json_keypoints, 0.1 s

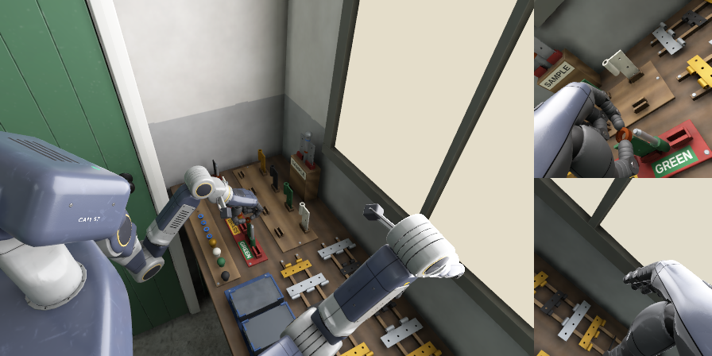R 582 -199 1170, 0 0 -100, 100 0 0, 96, tips 15 -12 123, 21 106 124, 4 106 125, -13 107 122, -28 104 102. L 453 261 986, 4 0 -100, -99 11 -4, 6, tips 18 -32 106, 18 -61 108, 6 -45 65, -10 -42 57, -22 -42 52. Base. Camera 134 -327 1749, 42 63 -66, 83 -55 0
{"right": {"points": [582.3, -198.4, 1289.9, 524.1, -198.6, 1170.0, 640.1, -198.7, 1169.8], "thumb": [15.0, -12.0, 123.1], "index": [21.1, 105.6, 124.2], "middle": [4.0, 106.3, 125.3], "ring": [-12.5, 106.7, 121.6], "little": [-28.1, 104.3, 102.2]}, "left": {"points": [448.2, 262.0, 1105.6, 440.4, 262.8, 985.2, 466.2, 260.1, 986.3], "thumb": [18.1, -31.9, 106.0], "index": [18.4, -60.9, 108.1], "middle": [6.3, -44.8, 64.6], "ring": [-9.9, -41.6, 57.4], "little": [-21.6, -41.6, 51.9]}, "base": [0.0, 0.0, 0.000]}

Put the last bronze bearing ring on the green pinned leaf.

{"right": {"points": [582.1, -198.4, 1289.9, 524.0, -198.6, 1170.0, 640.0, -198.6, 1169.9]}, "left": {"points": [457.2, 253.2, 1105.3, 452.1, 253.9, 984.9, 474.4, 251.0, 986.1], "thumb": [17.7, -33.3, 104.8], "index": [19.1, -56.6, 106.3], "middle": [6.3, -44.9, 64.6], "ring": [-10.4, -41.1, 58.1], "little": [-20.7, -40.8, 52.4]}}
